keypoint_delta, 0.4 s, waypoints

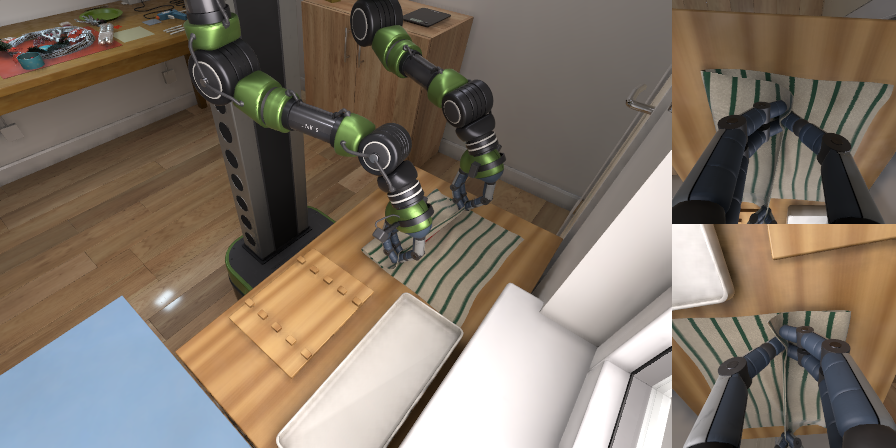R 140 578 468, 0 100 1, -72 0 70, 0, tips 0 -4 146, 12 4 146, -12 5 147. L 316 579 626, 0 100 0, 71 0 -70, 0, tips 0 5 146, 12 -6 148, -12 -5 147. Base. Camera 626, 1 72 69, 100 -2 0

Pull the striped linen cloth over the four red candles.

R498502499513499485485499513t500486499i500514501m500512499 L501501502515501487488501513t500514500i500489498m500488499 B500500500
